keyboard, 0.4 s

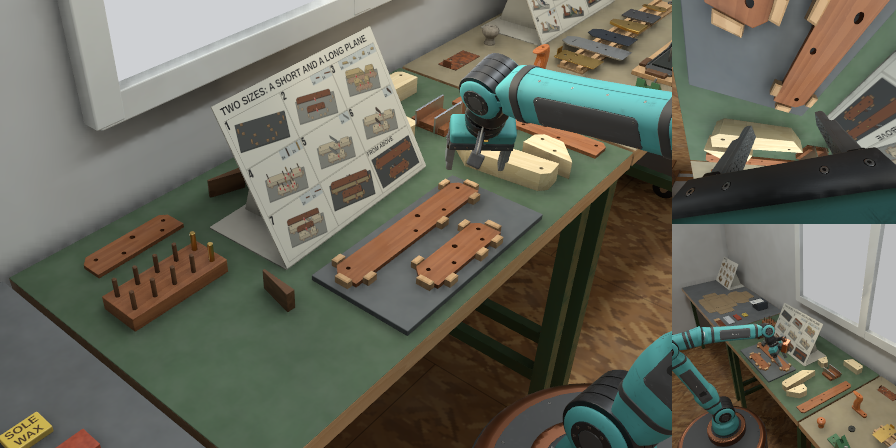R 252 792 1257, 2 91 42, -100 0 5, 84. Base. Camera 1730, 0 60 80, 100 1 0

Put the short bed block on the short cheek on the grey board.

> d55 r9 w45 k9 q17 l1
